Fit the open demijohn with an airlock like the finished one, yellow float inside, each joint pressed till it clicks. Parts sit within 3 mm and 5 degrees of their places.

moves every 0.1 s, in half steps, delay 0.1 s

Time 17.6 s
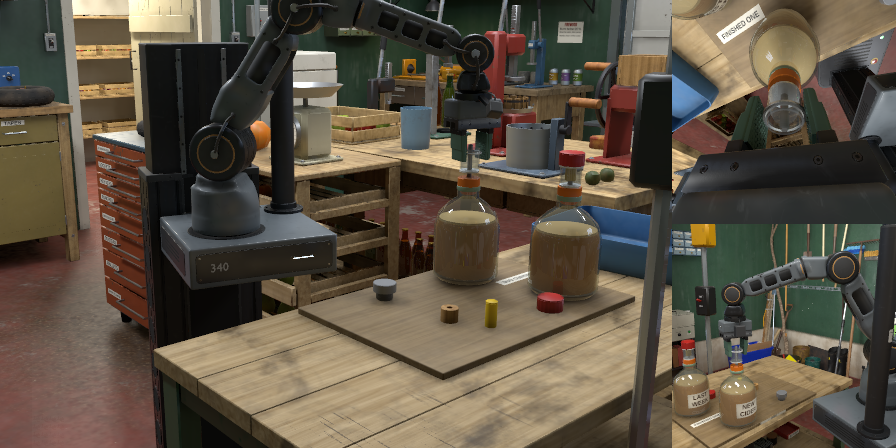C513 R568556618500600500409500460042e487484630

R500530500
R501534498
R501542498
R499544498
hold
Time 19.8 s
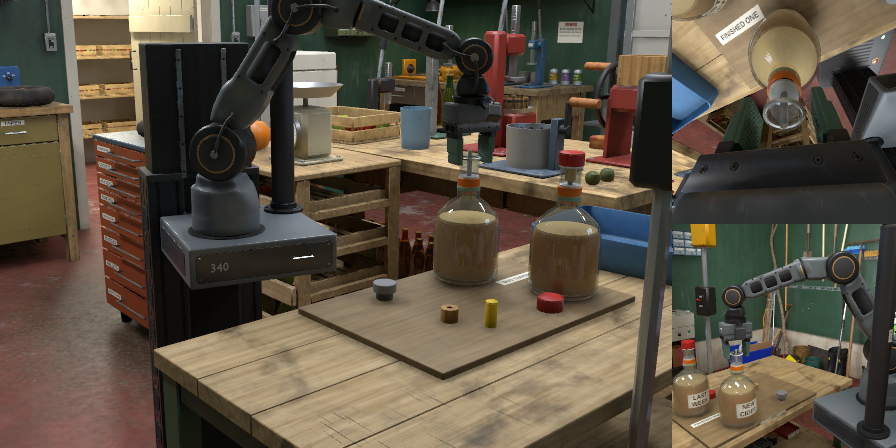C513 R568553618501600500408501460056e485484630

R527500427500500500481
R531536405
R524552403
R517558403
R513564402500500500500
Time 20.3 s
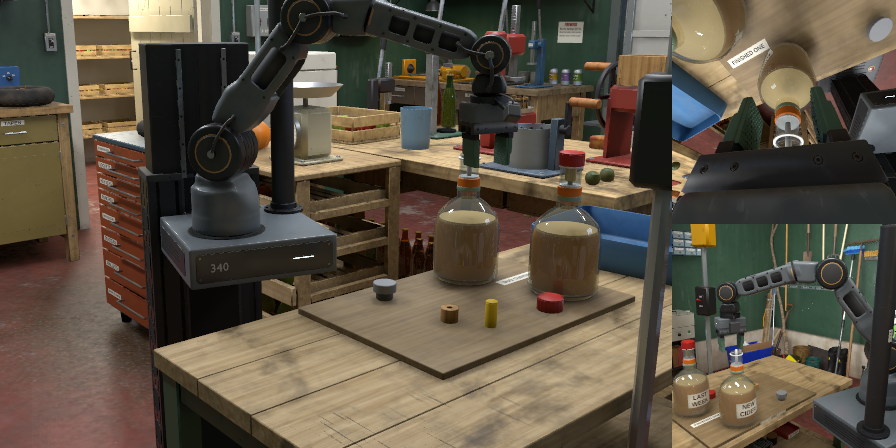C513 R573558598500600500408500460047e495491621

R507566402
R500568404
R495568407
R491570408
R486572411
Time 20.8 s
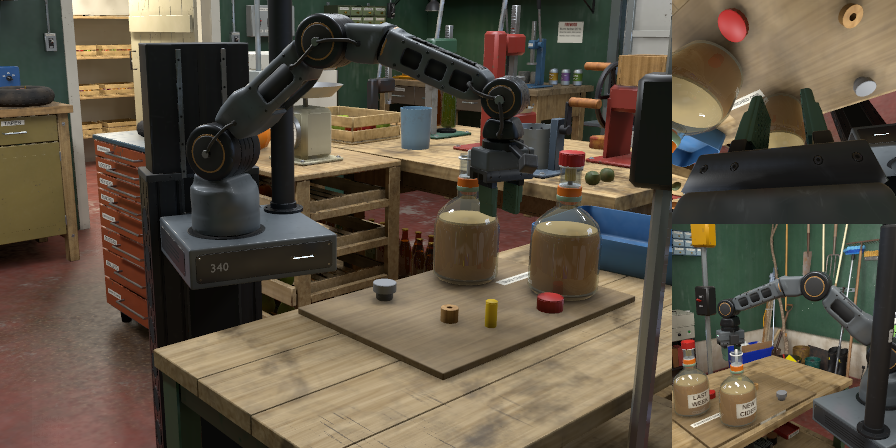C513 R574575573500600500408500460037e501502608

R483574414
R482572426
R482568441
R486558461
R490546476
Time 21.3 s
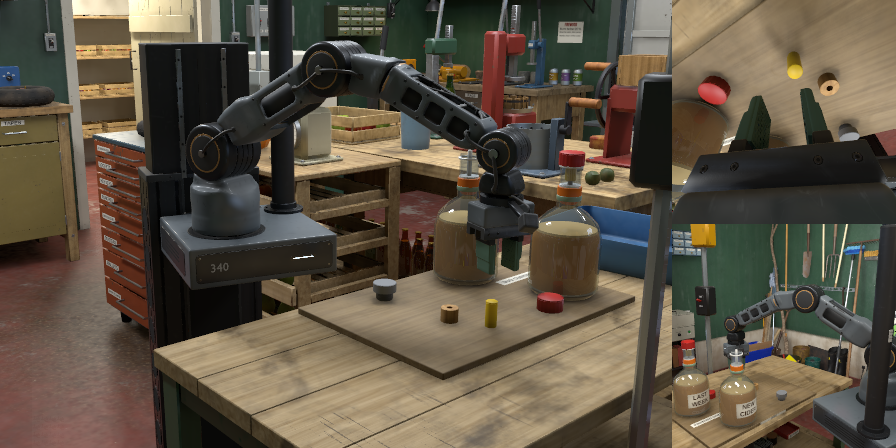C513 R569594554500600500408500460037e504513597

R496526491
R499508498
hold
hold
R498512499
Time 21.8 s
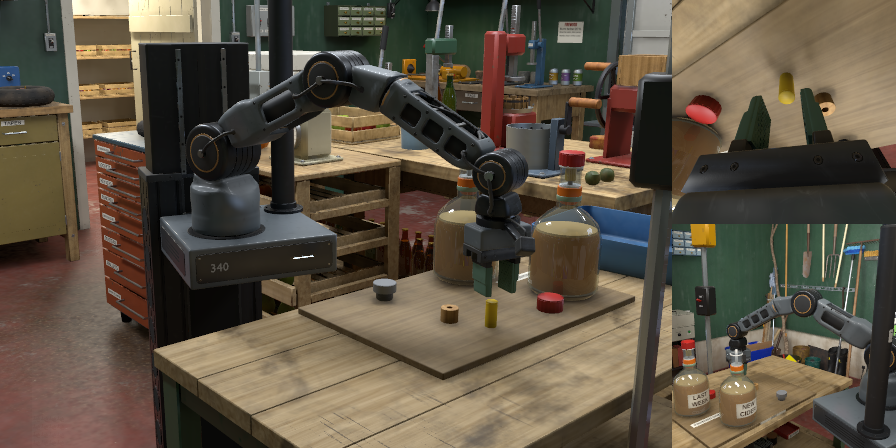C513 R568598552500600500408500460037e504514596

R496524499
R496528499
R498522499500500500464
R498516499
R498510499
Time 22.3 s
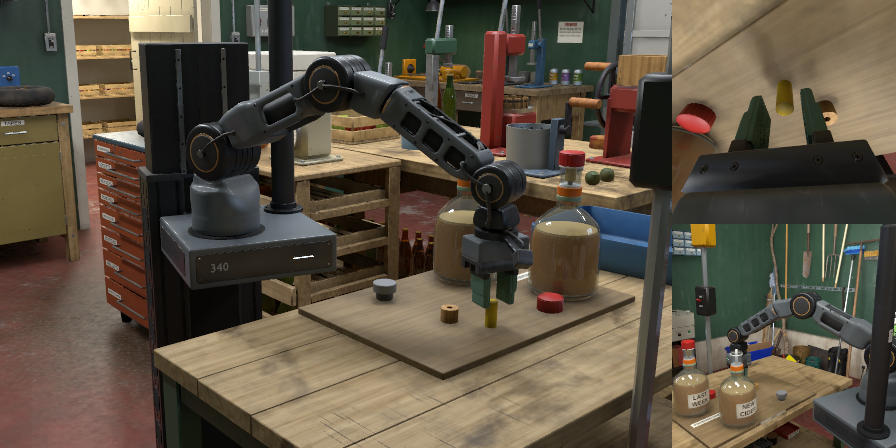C513 R568604552500600500408500460032e505517596

R500504500
R500502500
hold
hold
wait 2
R499478502
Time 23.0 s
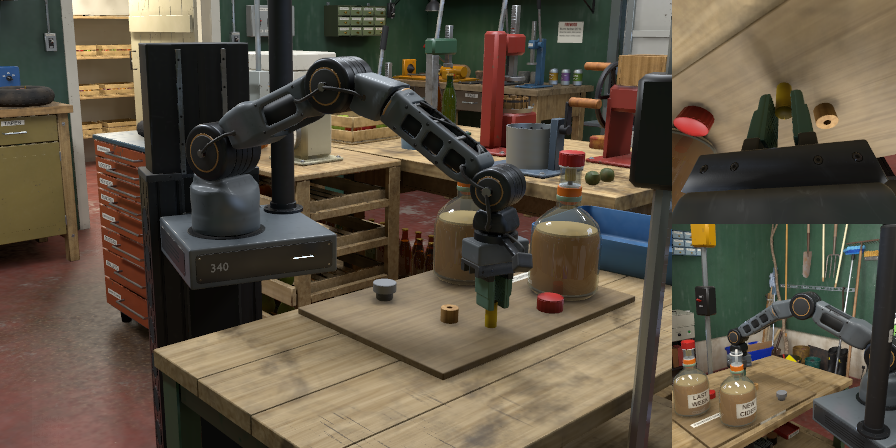C513 R567605552500600500408500460018e505517595

R500454508
R500426521
R499412533
R499402546
R499404554
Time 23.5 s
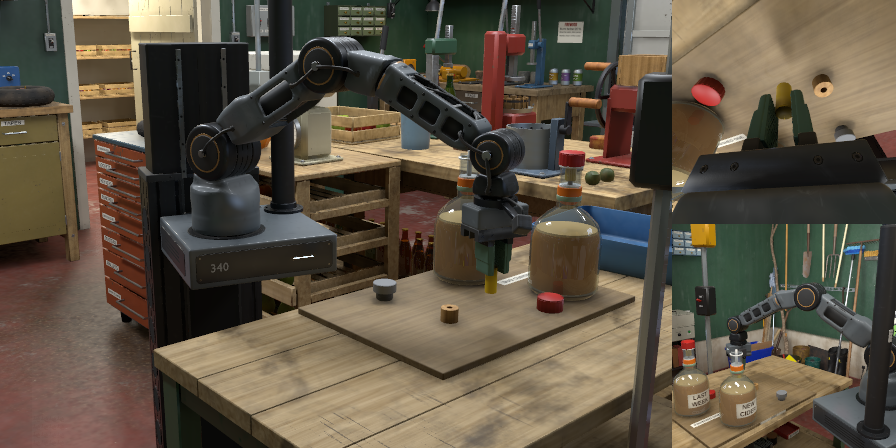C513 R567586558501600500408500460018e501506601

R499404562
R498410566
R499412568
R500414573
R499418577
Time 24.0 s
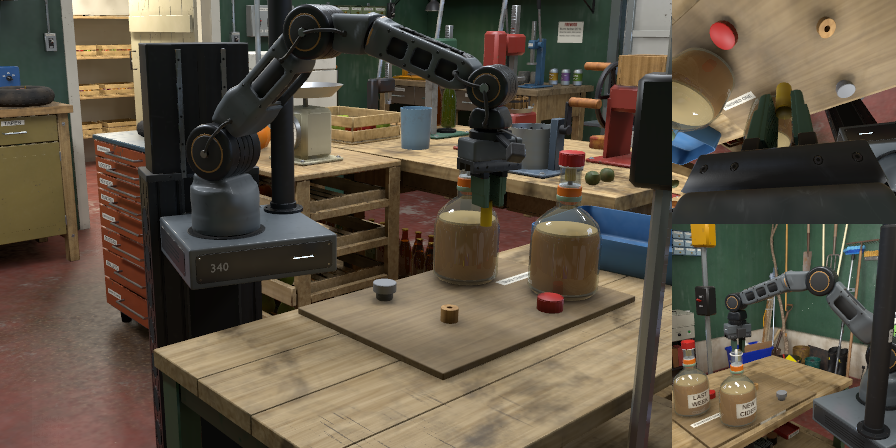C513 R568562576501600500408500460018e493493613

R498420580
R499424585
R498430587
R499434591
R499442591
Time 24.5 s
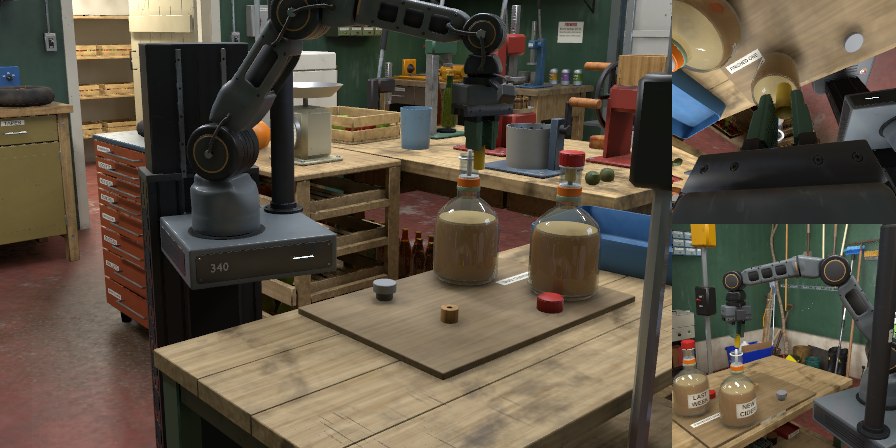C513 R568542598501600500408500460018e487485623

R498456589
R499470583
R498492564
R500508544
R500510523
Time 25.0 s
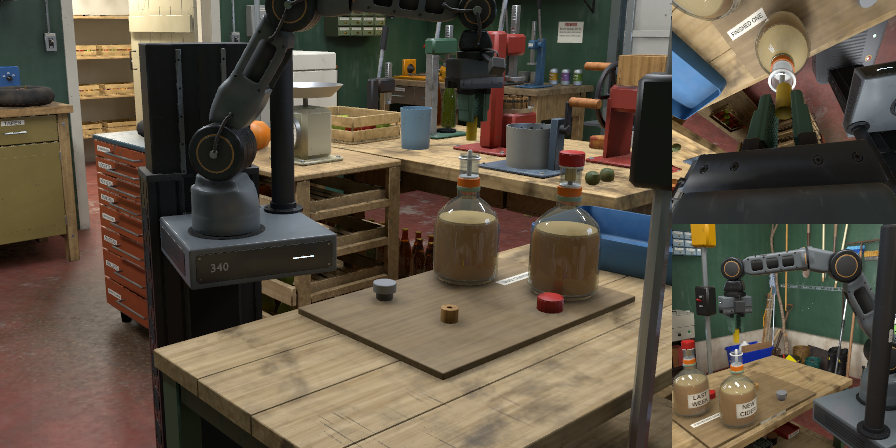C513 R568537617500600500408500460018e484483630

hold
hold
hold
hold
R500508500
R501516498
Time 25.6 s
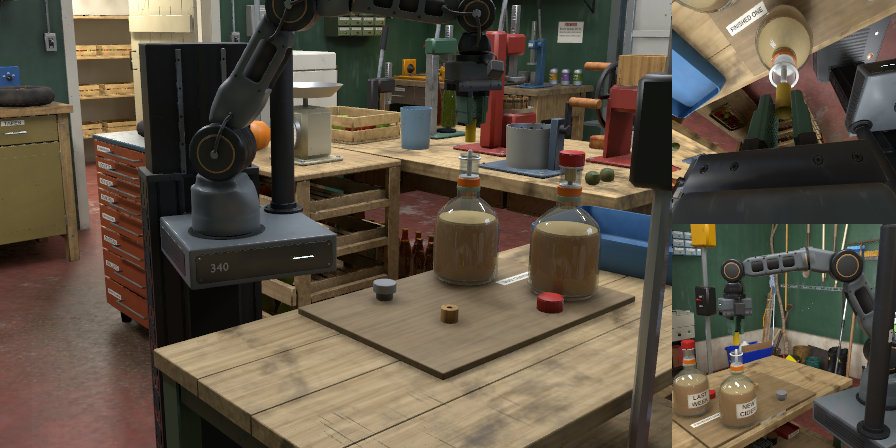C513 R568538618500600500408500460018e484482630

R501520498
R500518500
R500522500
R500528500
R500534500
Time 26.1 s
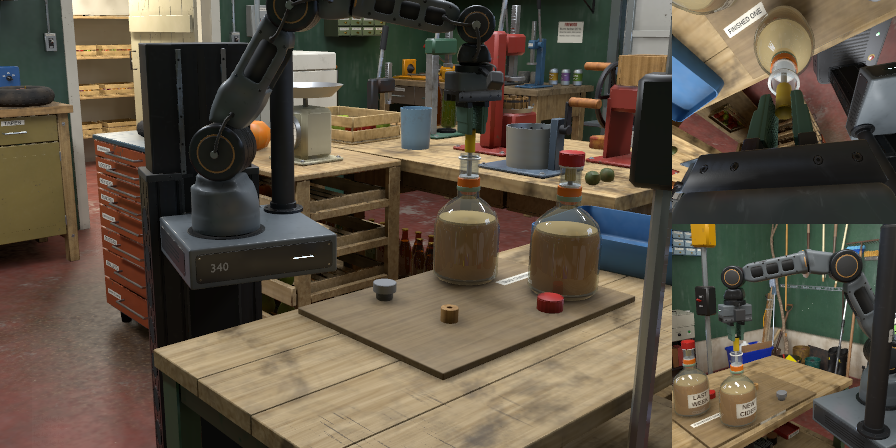C513 R568544618500600500408500460018e484483630

R500534500
R500530500
R500524500
R500518500
R500512500
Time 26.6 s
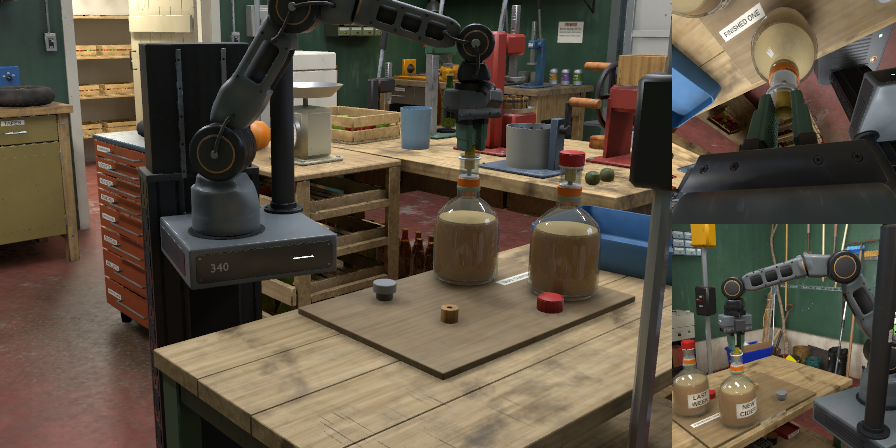C513 R568551618500600500408500460018e485483630

R500506500
hold
hold
R500502500500500500514
hold
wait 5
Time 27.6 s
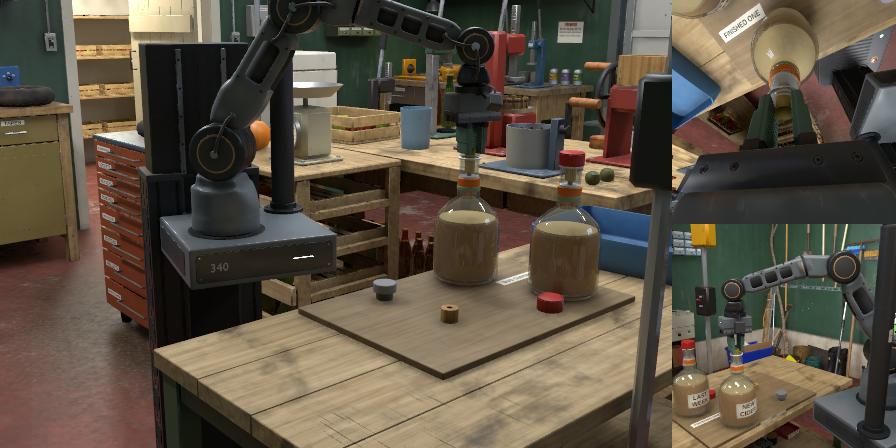C513 R568552618500600500408500460026e486484630

hold
hold
hold
R504492495500496500529
R513478485500490500500
R522482473498480499500
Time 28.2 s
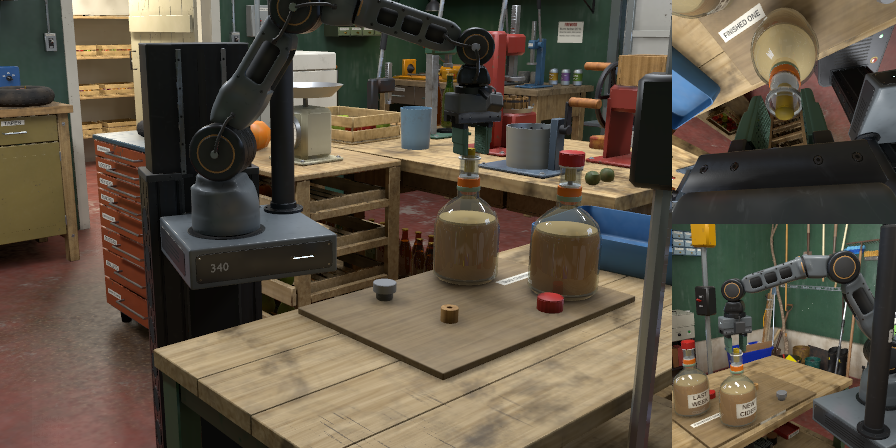C513 R568551618500600500409500458046e486484630

R529502463498470499500
R530520459498464499500
R528526460499462498500
R525524463497462497500
R523524465497462497500
